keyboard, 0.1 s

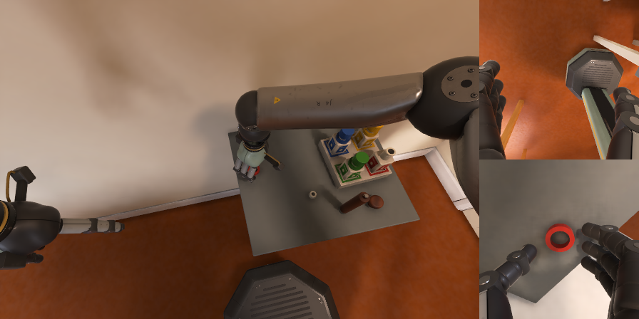R 5 666 282, -1 100 0, -60 -1 -80, 53, tips 0 -36 145, 23 34 146, 0 35 147, -23 34 146. L -334 430 44, 0 100 0, 98 0 22, 126, tips 0 76 145, 23 -74 147, 0 -74 147, -23 -74 147. Base. Camera 707, -5 91 41, 100 6 0

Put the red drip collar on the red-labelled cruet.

R> f3
